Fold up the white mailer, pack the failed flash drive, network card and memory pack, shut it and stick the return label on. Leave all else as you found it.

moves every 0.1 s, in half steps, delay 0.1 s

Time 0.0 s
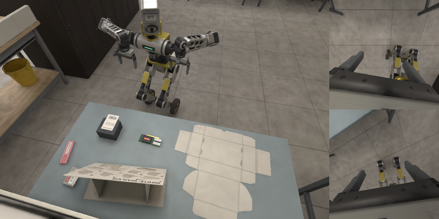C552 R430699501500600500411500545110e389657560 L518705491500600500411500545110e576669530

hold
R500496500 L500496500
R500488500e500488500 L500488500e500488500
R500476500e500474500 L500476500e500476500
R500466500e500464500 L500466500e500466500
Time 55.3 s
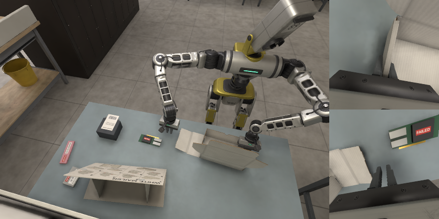C552 R500741390500600500406500533014e487659455 L607752350485588455405500532010e672661367

R519570491501498498540
R528528488500500500522
R529492487500500500500
R525472489 L498538499
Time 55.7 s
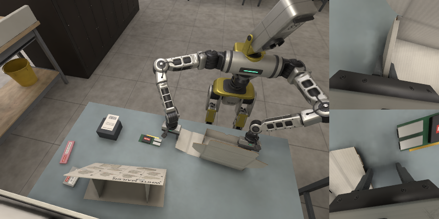C552 R504753388499600500405499533064e488662448 L607752350485588455405500532010e672661367

R535466486
R544474483 L498538499
R552484478
R561492477
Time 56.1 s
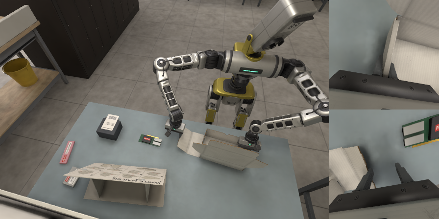C552 R509745387499600500406499533061e488659447 L607752350485588455405500532010e672661367

R563504477
R548502481
R535482486
R532468486
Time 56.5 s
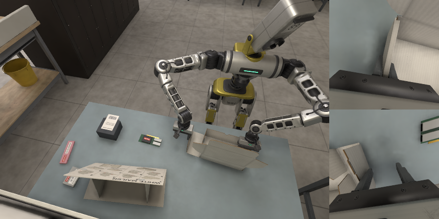C552 R520744383500600500405500532065e490659440 L607752350485588456405500532010e672661367

R539462484
R548460481
R555466478
R562476475500500500500
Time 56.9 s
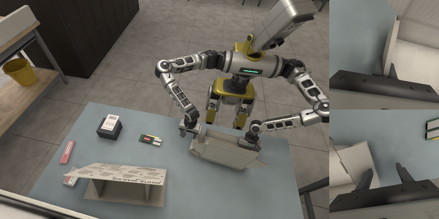C552 R529736380500600500405500532065e492656436 L607752350485588456405500532010e672661367

R562486468490500503500 L501530498
R557494462478498506500 L500524500
R549504459470500511500e523488465 L498522499
R543514464467502511500
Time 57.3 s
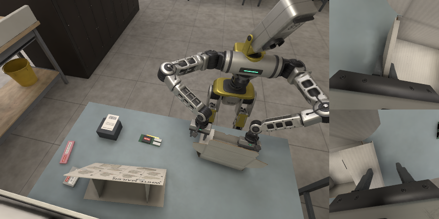C552 R542732374497600492405500532065e497654428 L607752350485588456405500532010e672661367

R531522473473500507500
R519526484481500506500
R509518491489500505500
R502510497
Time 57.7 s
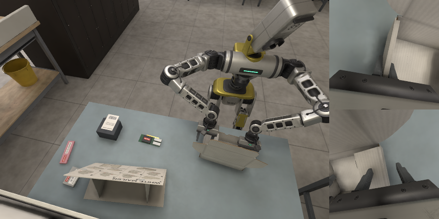C552 R550735369490595472405500532065e501655421 L607752350485588456405500532010e672661367

R498506499500500500500
hold
R498506499500500500500
R500516497496500502500
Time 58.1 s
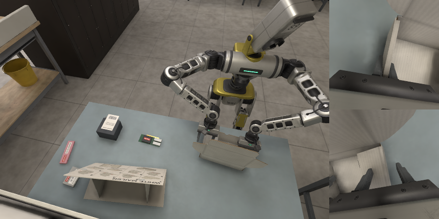C552 R550736368490595470405500532065e501655421 L607752350485588456405500532010e672661367

R501530496489500505500
R499542494480500508500
R498546496473500510500
R497540505483500507500
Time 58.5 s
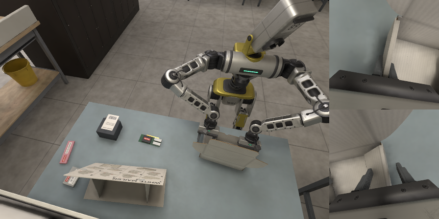C552 R551742368486590459405500532066e501658420 L607752350485588456405500532010e672661367

R497530515
R496520512500500500500
L501522498
hold
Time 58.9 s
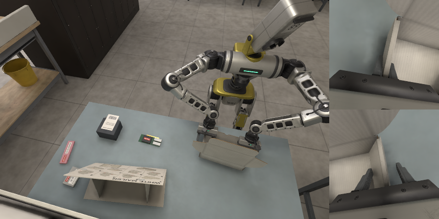C552 R550746370485587454405500532066e501663420 L606752350485588456405500532010e672661367

hold
R498502499502500501460
R498502499502500501460
R500502497500500500460
R497502498500500500475
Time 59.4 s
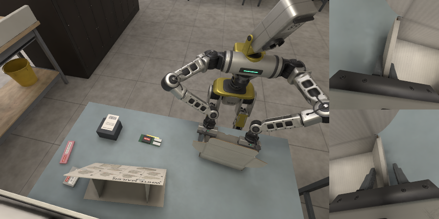C552 R551747370485588454405500531026e501664420 L606752351484588456406499533010e672661367

R494502498
hold
R495508497
R497516498501500506500
